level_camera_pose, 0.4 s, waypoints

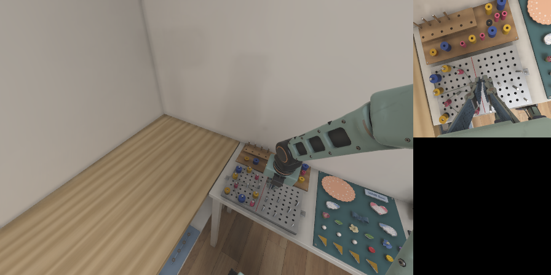R 265 575 358, 13 96 24, 86 1 -50, 6. Base. Camera 647, 0 66 75, 100 0 0
R566644340513596524586501450006 B500500500

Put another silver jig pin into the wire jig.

R566646338513596523586500450000
